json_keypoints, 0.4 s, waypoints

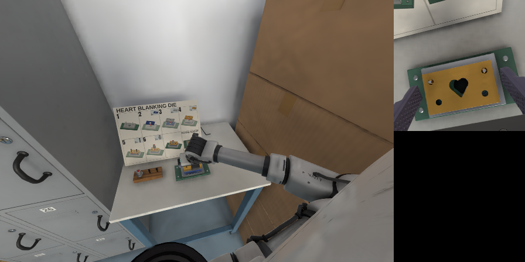R 605 -202 60, 42 -10 -90, -26 -97 -1, 101. Base. Camera 246 -40 575, 69 -36 -63, -47 -89 0
{"arm": {"points": [554.7, -190.4, 168.6, 620.5, -144.1, 61.1, 589.7, -260.8, 59.7]}, "base": [0.0, 0.0, 0.000]}

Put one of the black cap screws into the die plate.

{"arm": {"points": [563.5, -177.6, 205.3, 613.8, -127.9, 91.1, 605.1, -248.1, 98.9]}, "base": [-0.1, 0.0, 0.000]}
